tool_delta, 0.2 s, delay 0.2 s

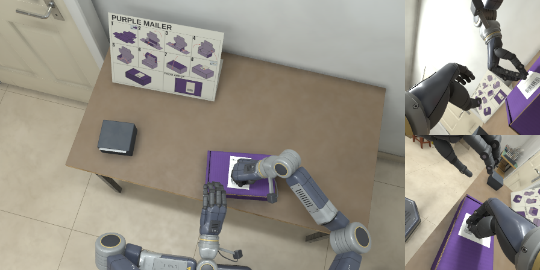R 123 1380 287, -1 100 -9, -99 0 16, 0, tips 13 40 123, 22 48 125, 3 49 125, -13 51 122, -28 53 110. L 24 1296 239, -16 43 89, -35 82 -46, 51, tips 15 -14 124, 21 -80 125, 4 -80 125, -13 -80 122, -28 -82 109. Base. Camera 2279, -1 95 32, 100 1 0

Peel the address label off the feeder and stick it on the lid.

R498503506500496499536t501480501i501525502m501521500r500521500l500519500 L471509487500500500545t501525499i500476499m500474499r500475500l500479493 B500500500
